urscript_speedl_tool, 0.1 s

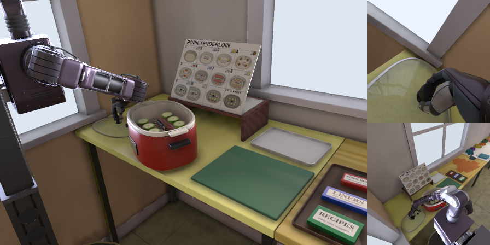R -372 571 1302, -10 99 -8, -65 0 76, 24, tips 12 20 104, 20 60 106, 5 53 105, -9 35 47, -18 35 43. Base. Camera 628, -3 43 90, 100 8 0

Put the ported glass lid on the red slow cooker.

speedl(in_tool([0.047, 0.027, -0.155, 0.04, 0.05, 0.10]), a=5)
rq_move(225)
set_thumb([0.000, 0.000, 0.000])
set_index([0.000, 0.000, 0.000])
set_middle([0.000, 0.000, 0.000])
set_ring([0.000, 0.000, 0.000])
set_little([0.000, 0.000, 0.000])
set_base([0.000, 0.000, 0.00])
